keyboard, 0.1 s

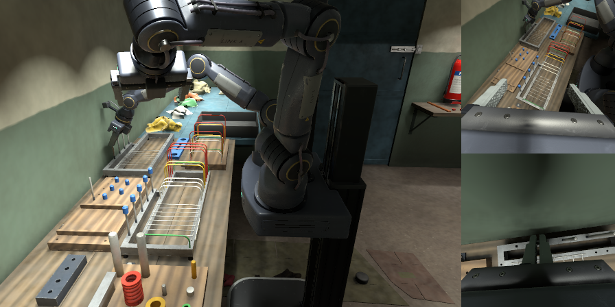R -512 479 1229, -50 86 5, 10 0 100, 4. L -158 137 609, -25 64 72, 94 0 33, 110. Base. Camera 1445, 0 39 92, 100 0 0

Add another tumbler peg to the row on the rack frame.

R> s1 z12
